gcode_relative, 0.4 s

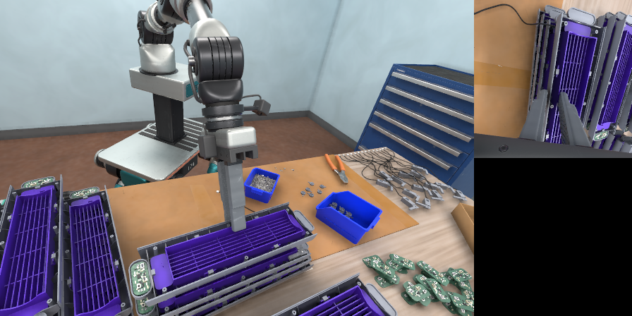R 563 600 140, 29 34 -90, 58 68 44, 20. Camera 840 688 468, -78 -28 -56, -40 91 10

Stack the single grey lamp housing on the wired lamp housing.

G91 G1 X0.5 Y0.6 Z-0.9 A0.0 B0.0 C0.0 S17.2
